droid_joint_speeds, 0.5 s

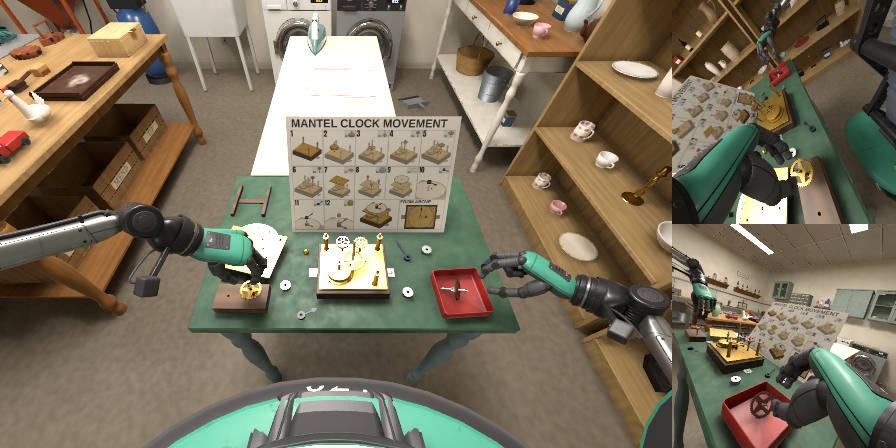R joints -19 35 17 86 116 -68 -71, 349 -326 948, 13 64 -75, 75 43 50, 23, tips 15 28 125, 24 66 125, 6 65 125, -10 40 66, -21 39 59. L joints 51 72 -81 114 97 -42 -51, 344 189 972, 0 1 -100, -19 98 1, 24, tips 15 -26 124, 24 -65 125, 6 -66 125, -10 -40 66, -21 -39 60. Torso joints 436. Base. Head 0 52. Camera 76 -1 1489, 62 0 -78, 0 -100 0

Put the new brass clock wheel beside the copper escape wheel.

[0.00, 0.00, 0.00, 0.00, 0.00, 0.00, 0.00, 0.76, 0.000, 0.000, 0.000, 0.000, 0.000, 0.000, 0.000, 0.000, 0.000, 0.000, 0.000, 0.000, 0.000, 0.000, 0.000, 0.00, -0.01, 0.00, 0.00, -0.01, 0.00, -0.01, 0.82, 0.000, -0.007, 0.000, 0.000, 0.000, 0.000, 0.000, 0.004, -0.001, 0.000, 0.000, -0.002, 0.000, 0.000, 0.000, 0.000, 0.000, 0.000, 0.000, 0.00, 0.00]
